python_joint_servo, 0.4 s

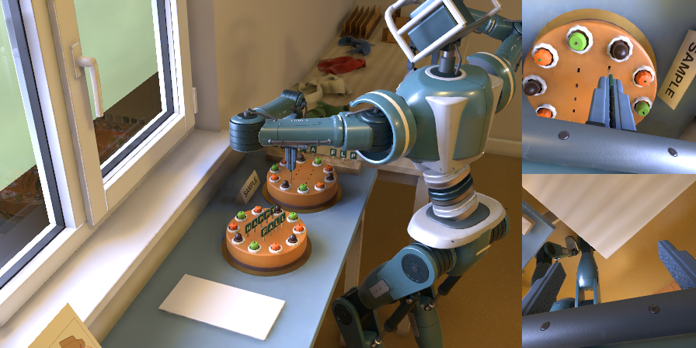R joints 119 75 -93 121 -70 107 -131, 338 -319 304, 0 0 -100, 0 -100 0, 110. L joints 92 57 -100 123 -94 82 8, 372 214 122, 0 -1 -100, 85 52 0, 3. Torso joints 374. Base. Camera -860 1300 1070, 67 -53 -51, -62 -78 -1
right.servo_j([2.084, 1.305, -1.631, 2.117, -1.220, 1.867, -2.281])
right.gripper.move(0.110)
left.servo_j([1.602, 1.000, -1.748, 2.153, -1.637, 1.427, 0.136])
left.gripper.move(0.003)
torso.move(0.374)
base.move(0.000, 0.000, 0.000)

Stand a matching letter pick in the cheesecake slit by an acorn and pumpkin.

right.servo_j([2.082, 1.305, -1.632, 2.118, -1.222, 1.865, -2.281])
left.servo_j([1.600, 0.994, -1.784, 2.146, -1.658, 1.395, 0.138])
left.gripper.move(0.000)
torso.move(0.375)
